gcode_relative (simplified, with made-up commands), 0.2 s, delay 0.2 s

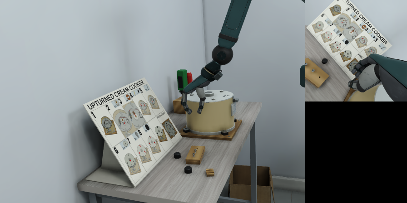R 411 -347 143, 0 0 -100, 69 -72 0, 21, tips 15 29 125, 24 65 125, 6 65 125. Base. Camera 1092 635 499, -44 -86 -25, -87 48 -10

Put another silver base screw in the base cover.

G91 G1 X19.4 Y28.3 Z-28.0 A0.1 B0.1 C4.2 S21.0
